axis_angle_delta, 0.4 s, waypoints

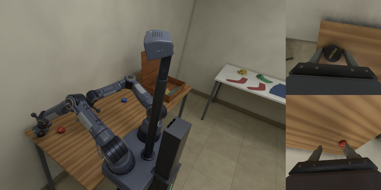R 550 46 126, 41 23 -88, -49 87 0, 76. L 710 270 20, 45 3 -89, 7 -100 0, 72. Base. Camera -319 624 1006, 44 -71 -55, -81 -58 11

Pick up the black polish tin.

right position: 0.0 0.0 0.0
left position: 0.0 0.0 0.0; rotation: 0.07 -1.00 0.00 0.4; gripper: 6.7
base: 0.0 0.0 0.0
